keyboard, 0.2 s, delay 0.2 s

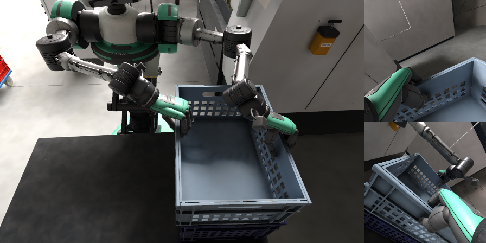R 15 499 398, 21 97 -14, 98 -21 3, 3, tips 14 29 124, 20 47 124, 5 48 123, -14 48 122, -29 51 110. L 292 503 315, 19 93 -30, -98 19 -4, 2, tips 14 -34 124, 18 -51 124, 7 -51 125, -13 -51 121, -31 -56 109. Camera 1553, 3 77 64, 100 -3 0

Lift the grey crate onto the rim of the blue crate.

R> a1 s1 z15 thumb 0 -6 0 index 1 14 1 middle 0 10 2 ring 0 11 0 little 0 13 0 L> z14 thumb 0 8 -1 index 1 -9 0 middle 0 -9 0 ring 0 -9 0 little 2 -10 0
